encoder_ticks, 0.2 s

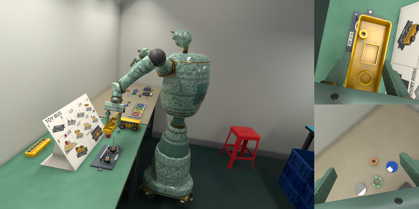R joints 84 13 -58 49 67 -80 -129, 749 -169 327, 64 3 -77, 4 -100 0, 110. L joints 57 130 -100 116 84 -63 -41, 39 668 188, -22 35 -91, 85 53 0, 53. Torso joints 395. Base. Camera -733 1274 720, 57 -74 -37, -76 -64 12
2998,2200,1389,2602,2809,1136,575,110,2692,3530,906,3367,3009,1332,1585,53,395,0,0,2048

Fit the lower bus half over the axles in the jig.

2998,2200,1388,2602,2809,1135,575,110,2726,3470,856,3233,3019,1379,1512,48,395,0,0,2048
